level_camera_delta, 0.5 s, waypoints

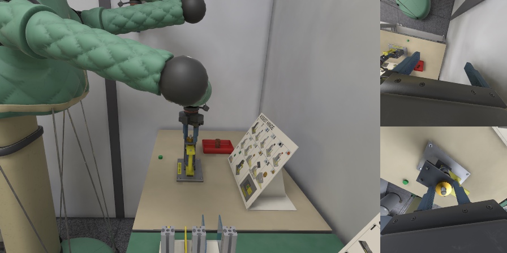R 16 434 1072, 0 100 0, 76 -1 -65, 47. L -315 -38 1564, 0 100 0, -2 0 100, 110. Base. Camera 602, 1 33 94, 100 -3 0

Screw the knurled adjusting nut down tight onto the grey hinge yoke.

R501500500500371500500 L500500500500500500500 B500500500
